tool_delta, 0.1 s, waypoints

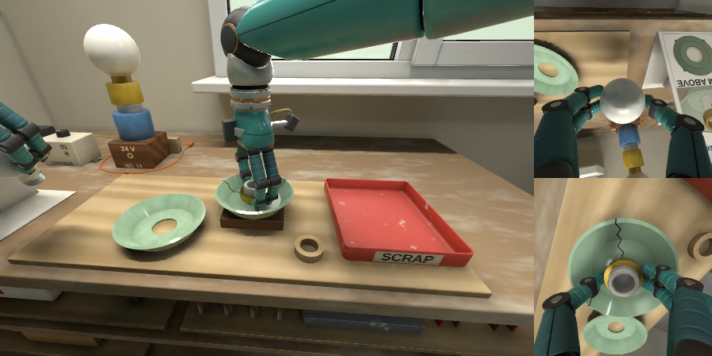R -23 218 346, 1 100 0, 46 -1 -89, 49, tips 0 -34 145, 12 33 146, -12 32 146. L -348 115 272, -11 91 39, -98 -16 10, 51, tips 0 35 145, 12 -33 146, -12 -33 146. Base. Head 9 29. Camera 278, 0 49 87, 100 0 0

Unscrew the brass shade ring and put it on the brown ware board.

R500500500500500528506t500496500i500504500m500504500 L499499500500501500486t500482495i500515497m500514497 B500500500 E505496
